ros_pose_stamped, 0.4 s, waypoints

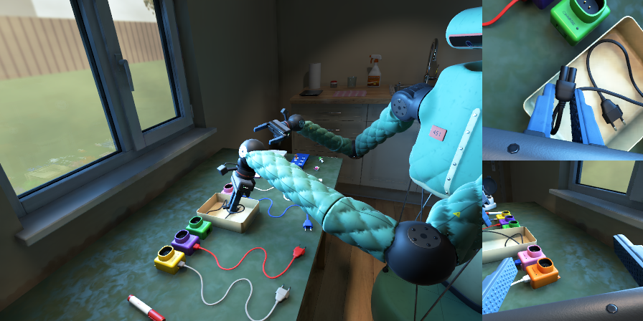R 652 -491 203, 94 34 -7, 34 -89 31, 110. L 888 -117 95, 41 -2 -91, -3 -100 1, 19. Camera 979 651 603, -16 -90 -40, -97 22 -9
right_pose: {position: {x: 0.6521, y: -0.4909, z: 0.2028}, orientation: {x: -0.692, y: -0.237, z: -0.682, w: 0.010}}
right_gripper: {position: 0.1100}
left_pose: {position: {x: 0.8884, y: -0.1165, z: 0.0947}, orientation: {x: 0.977, y: -0.014, z: 0.212, w: 0.007}}
left_gripper: {position: 0.0187}

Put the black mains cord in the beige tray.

right_pose: {position: {x: 0.6521, y: -0.4909, z: 0.2030}, orientation: {x: -0.692, y: -0.237, z: -0.682, w: 0.009}}
left_pose: {position: {x: 0.8806, y: -0.1351, z: 0.0586}, orientation: {x: 0.978, y: -0.002, z: 0.207, w: 0.003}}
left_gripper: {position: 0.0000}
